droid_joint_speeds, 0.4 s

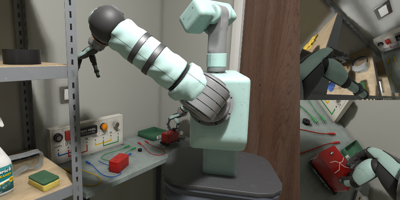R joints -32 41 43 105 78 -74 13, 215 -622 101, 0 0 -100, 93 -36 0, 30, tips 13 18 104, 18 61 105, 4 60 105. L joints 124 38 -85 86 119 -96 104, 488 -23 479, 0 0 -100, -100 0 0, 81, tips 13 10 103, 18 -89 104, 3 -90 105. Torso joints 360. Base. Camera 36 862 564, 21 -96 -18, -98 -22 2

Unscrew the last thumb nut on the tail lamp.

[0.16, -0.15, 0.02, 0.09, -0.68, -0.24, 1.04, 0.62, 0.000, 0.000, 0.000, 0.000, 0.000, 0.000, 0.000, 0.000, 0.000, -0.01, 0.00, 0.00, 0.00, -0.01, 0.00, 0.00, 0.00, 0.000, 0.000, 0.000, 0.000, 0.000, 0.000, 0.000, 0.000, 0.000, 0.002, 0.000, 0.000, 0.000]
